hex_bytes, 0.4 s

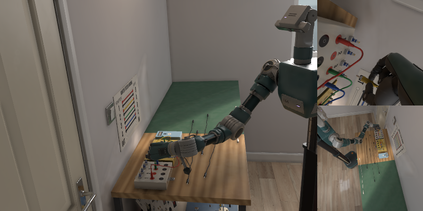R -82 713 1308, -30 35 89, -94 3 -33, 0, tips 18 36 106, 19 56 108, 7 45 64, -10 43 57, -22 42 51. Base. Camera 851, -3 34 94, 100 8 0

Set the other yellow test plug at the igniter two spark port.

9658B5813772792796FFF8008008008017FF8048008008007FA8057F4800800800800800800
